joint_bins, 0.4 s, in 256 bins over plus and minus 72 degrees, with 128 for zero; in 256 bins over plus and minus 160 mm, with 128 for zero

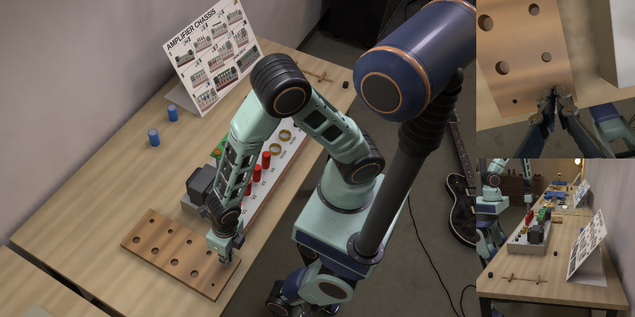R joints -48 31 4 134 -9 15 57, 243 264 871, 0 -1 -100, 3 -100 1, 5. Torso joints 416. Base. Camera -76 718 2040, 32 -52 -79, -85 -52 0

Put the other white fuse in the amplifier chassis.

136 115 132 130 130 139 122 0 128 128 128 128
